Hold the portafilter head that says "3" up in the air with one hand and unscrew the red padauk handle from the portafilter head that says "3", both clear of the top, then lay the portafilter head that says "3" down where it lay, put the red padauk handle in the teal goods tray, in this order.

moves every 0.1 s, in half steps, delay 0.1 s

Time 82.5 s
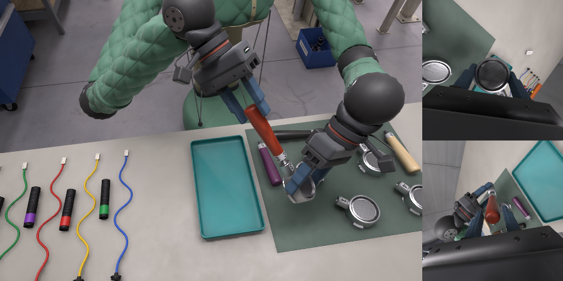C555 R520601333554569452436571530042e415654398 L544632310458584465426446459069e616648427

R502496502563582445500
R504496502563582443500
R502496502561580445500
R502496504548562458500
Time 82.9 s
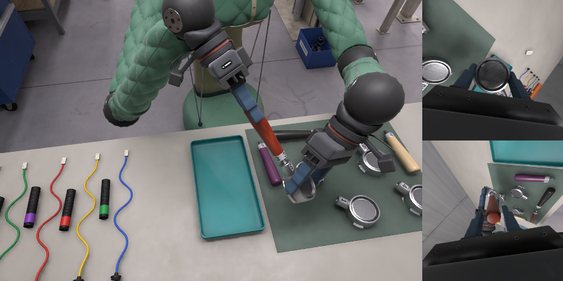C555 R520601333555569452498558581042e430665399 L544632310458584465426446459069e616648427

R502498504524532478500
hold
hold
R502494502
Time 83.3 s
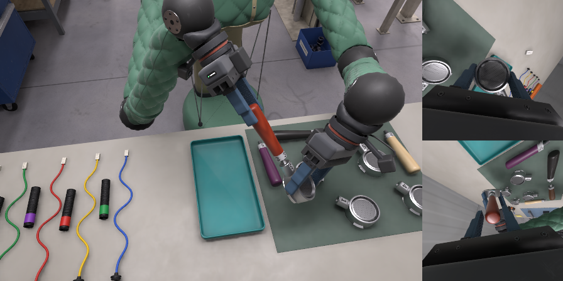C555 R520602333555568451532536587042e438670400 L544632310458584465426446460069e616648427

hold
hold
R502496502e510506503
R502496502
